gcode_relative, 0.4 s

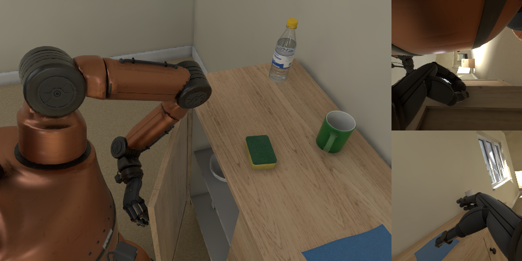R 518 0 1095, 51 84 -19, 84 -44 33, 81, tips 13 -10 103, 18 89 104, 3 90 105, -11 90 102. L 198 182 704, 75 -17 -64, -15 90 -41, 23, tips 13 -21 104, 14 -56 105, 3 -56 106, -10 -49 102. Camera 502 -141 1548, -30 61 -74, 88 47 3

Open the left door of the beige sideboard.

T2 G91 G1 X0.6 Y-0.7 Z-3.1 A0.5 B0.3 C0.1 S5.2
